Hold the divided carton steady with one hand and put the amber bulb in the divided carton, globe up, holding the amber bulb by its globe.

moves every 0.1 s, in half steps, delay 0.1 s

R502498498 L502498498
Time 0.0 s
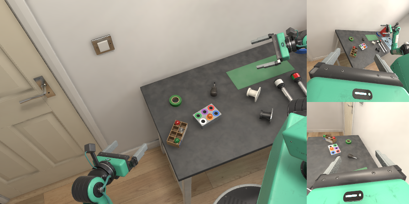C555 R588727455408540507494468595110e685766397 L460706342540544580591468472110e470752247

R502496498
R502492498 L502500498
R502488498e500488502 Le506498497
R500482498e500482500 Le507494495
R502476498e500476498 Le509492492
R501472496e500474500 Le511492492
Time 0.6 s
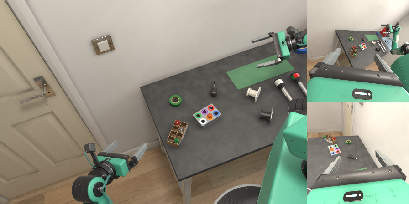C555 R588725455409540507494468595110e685764398 L460706342540544580591468472110e470752246

R502468498e500470500 Le511490492
R500466498e500466500 Le513488492
R502462498e500462500 Le515486490
R502458498e500460500 Le516484489
R502454498e498458502 Le516482489
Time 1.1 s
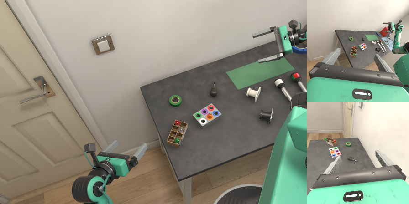C555 R588717455408540507494468595110e685756397 L460706342540544580591468472110e474749244

R502454498e498456502 Le518480489
R501454496e500454502 Le518480487
R501452496e500454502 Le518480489
R500452498e501454504 Le518480489
R500454498e500456502 Le519478491
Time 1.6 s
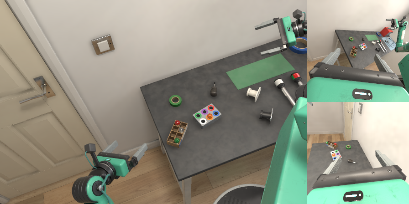C555 R589705455409540507494468595110e685744398 L460706342540544580591468472110e478744241

R502456498e500456500 Le518478489
R502456498e500458498 Le519476491
R502460498e500460498 Le517478491
R502464498e500464500 Le515480493
R502468498e500470502 Le511482494
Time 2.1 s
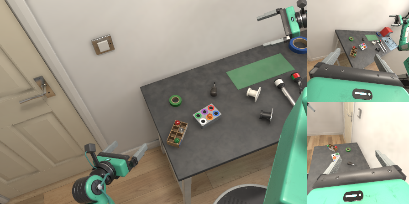C555 R588694455408540507494468595110e685733397 L460706342540544580591468472110e483738238

R502470498e500474502 L502496498e510484496
R501476496e500478502 Le508488497
R501482496e500482502 Le506490497
R502486498e500488502
hold
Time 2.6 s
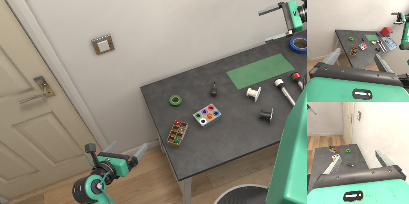C555 R588688455409540507494468595110e685727397 L460706342540544580591468472110e485734237

hold
hold
hold
R490516489498498498493 L509508503500500502497
R477538483497496494486 L520524511501502506494
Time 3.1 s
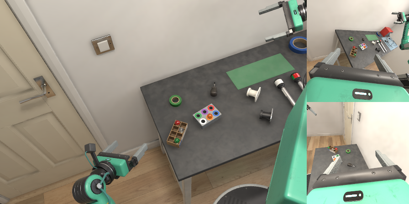C555 R588687455409540507494468595110e685726397 L460706342540544580591468472110e485733237

R461562474494494489500 L532544521499504508500
R450578466492492485493 L541558528498504511497
R445588460489492484500 L544564531498504511500
R446588456490492485493 L544564531496504513496
R448586452492490485500e502490512 L542562532498504512500
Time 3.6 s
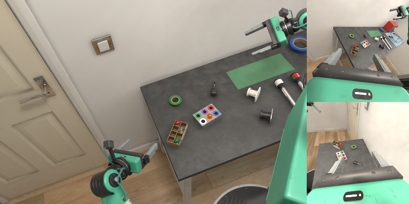C555 R576707448413550499485476596082e686726397 L469720349539549578592475470097e490738237

R447584450492488485492 L542564532498504512497
R445582448493488485500 L542566532498504512500e529526516
R445582446493488485493 L540566532496504511497e529526516
R446580444493488485500 L538566532498504511500
R448578442493486485493 L535568531498504512497
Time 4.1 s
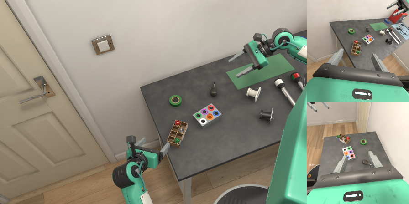C555 R561730435421560486472486595067e684725402 L479737358536555575593484467091e497745241

R450576439496486487500 L535566531498504512500
R450578439496486487493 L534568533496504513497
R451578437496486487500 L530568534496504513500
R451576437497486484493 L528568534498504512497
R455574438498486486500 L523568531498504511500e526518524
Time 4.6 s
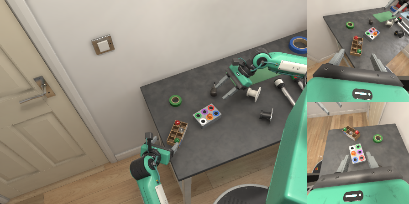C555 R548751420432569474459495591046e676726413 L488756367532561573593494463082e503749245

R460568444498486488500 L521562529498502511500
R473550460500488490500 L516544522499502508500
R484530476501492494500 L508526511
R494514489 L503512504500500502500
R499504492 L502504500
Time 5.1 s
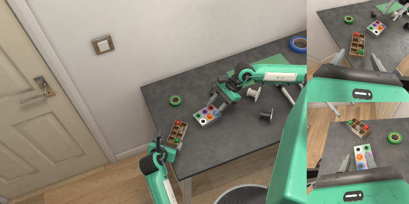C555 R540765410442574467451500587046e664731420 L491768374530563571592500461082e507752249

hold
hold
R500498498
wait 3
L501496496
R503496495
hold
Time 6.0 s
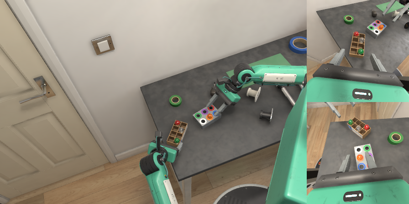C555 R539765409441574467451500587046e664731420 L491768374530564571592500461082e508753249

hold
L502498498
hold
R500508500500500500497 L505510503500500500497
R496526503 L509534517
R492540501500500498497 L512554526500500500497
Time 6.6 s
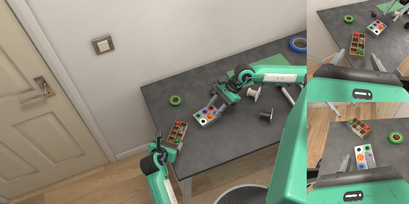C555 R540766409441574467451500587043e664731419 L492769374530564571592500461079e508753250

R487548496 L513562530
R486544490500500500497 L512554524498500500496
R490530489 L508538515
R497514494 L503518506500498502500
R499504496 L502506500
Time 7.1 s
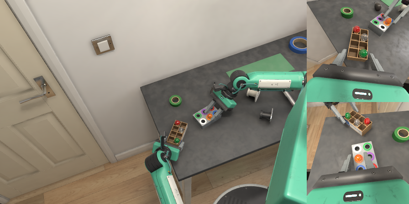C555 R537776408442574467450500587037e661736417 L494783381530564570592499461072e511755255

hold
hold
R502498498500500500497 L500498498500500500497
hold
R502498498500500500497 L502498498500500500497
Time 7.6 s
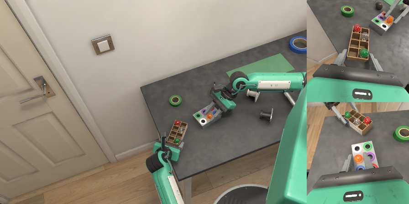C555 R537777408442574467450500587034e661736417 L494784381529564571592500462069e512755255

hold
R500498498500500500497 L502498498500500500497
hold
R502498498500500500497 L500498498500500500497
hold
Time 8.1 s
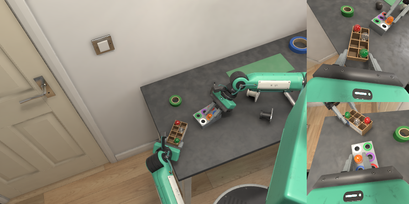C555 R537777408442574466450501587026e661736417 L495784381529564571592500462060e512755255

R502498498502500500497 L502498498500500500497
hold
R500498498500500500497 L502498498500500500497
hold
L500498498502500500497
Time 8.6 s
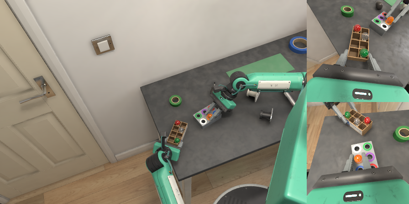C555 R537777408442574467450500587025e661736417 L495784381529565571592500462059e512755255

hold
L502498498500500500500
R502492498 L502498498
R502482498
R502468498
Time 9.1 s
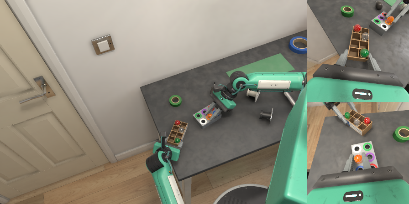C555 R537776408442574467451500587025e661736417 L495784381529564571592500462059e512755255

R502454498
R497442494500496500500
R488434488500488500500
R466436475500480500500
R441444459500474500500
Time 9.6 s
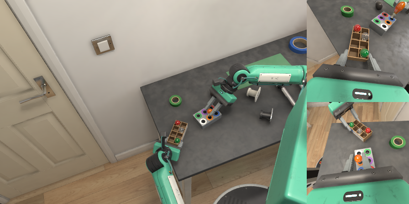C555 R535763407444574464446500584025e659733422 L495784381529564571592500462059e512755255

R423458448502470500500e382532533
R413474441502468500500e369540517
R411490440500470502500e367540503
R411502440500470502500e371536493
R420516446500470500500
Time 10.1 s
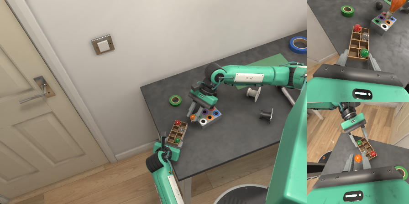C555 R513757394455575451426500567025e630740430 L495784381529564571592500462059e512755255

R436528456500470500500
R461532470500474502500
R483528483500480502500
R497518492500488500500
hold
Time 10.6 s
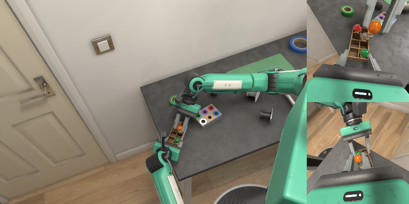C555 R501764385468574441412500548025e609744427 L495784381529564571592500462059e512755255

hold
hold
R499512496
R497528494
R497540494
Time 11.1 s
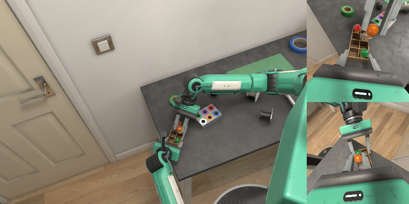C555 R501766385468574441412500548025e608745427 L495784381529564571592500462059e512755255

R499544496
R500542498
R502534498
R502524498e502508488
R502514498e500508490
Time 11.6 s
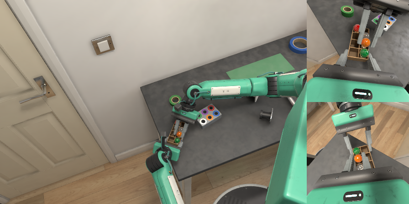C555 R500776385468574441412500548025e610747424 L495784381529564571592500462059e512755255

R500506498
hold
hold
R502500500500500500510
hold
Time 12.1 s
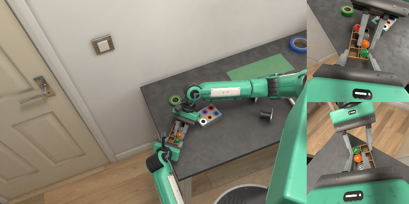C555 R500778385468574441412500548025e610748423 L495784381529564571592500462059e512755255

hold
hold
R502490500
R502478502
R506462509 L500498498500500500523
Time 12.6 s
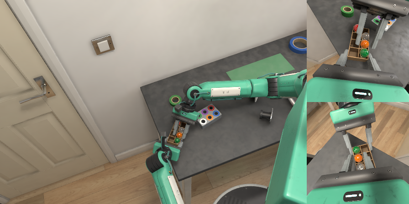C555 R501777385468574441412500548035e610748423 L495784381529564571592500462059e512755255

R511446516
R514438524 L502498498
R519438527
R520440533 L501490494
R522442537e510478525 L496476488
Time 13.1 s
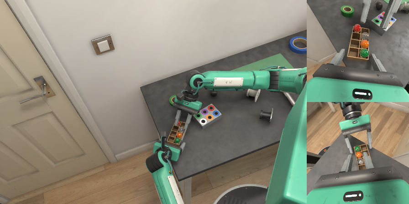C555 R504763391468574441412500548035e612743429 L495784381529564571592500462082e512755255

R520452533e509482519 L490458477
R516468524 L486442462e486492474
R508480513 L481434448e484490462
R505490503502500500500 L478438439e480488455
R502496500 L477450445
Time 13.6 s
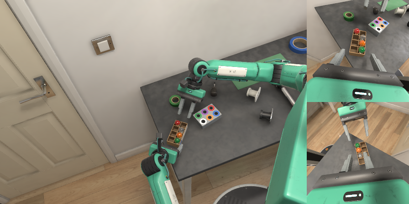C555 R508754398468574441412500548035e614738434 L491771372529565571593500462082e509753249

L483466458
L492480475
L498492488
hold
hold
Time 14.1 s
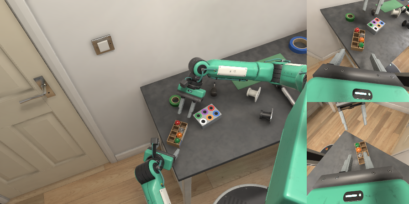C555 R508754398468575441412500548035e614738434 L488765365529564571593500462082e506751242

hold
hold
hold
hold
hold
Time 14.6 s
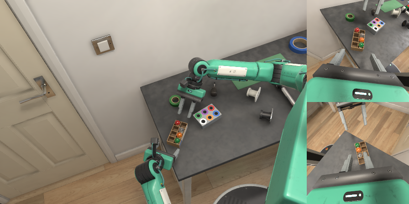C555 R508754398468575441412500548035e614738434 L488765365529564571592500462082e506751242

hold
hold
hold
hold
hold
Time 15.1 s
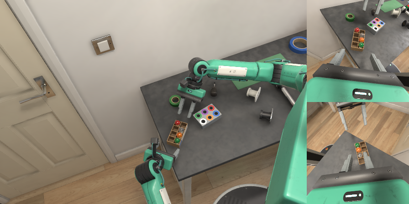C555 R508754398468575441412500548035e614738434 L488765365529564571592500462082e506751242

done
